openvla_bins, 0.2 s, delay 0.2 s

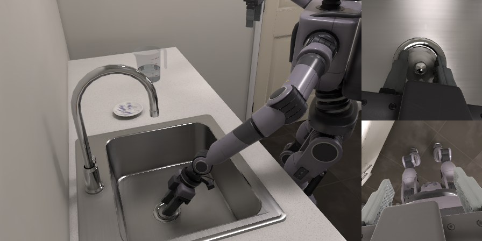R 305 -418 1319, 3 84 54, 47 -49 74, 94. L -45 278 1021, -55 74 39, -12 -53 84, 40. Camera 1549, -3 -84 -54

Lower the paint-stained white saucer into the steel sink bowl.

128 128 128 128 128 128 255 127 96 118 142 114 121 109
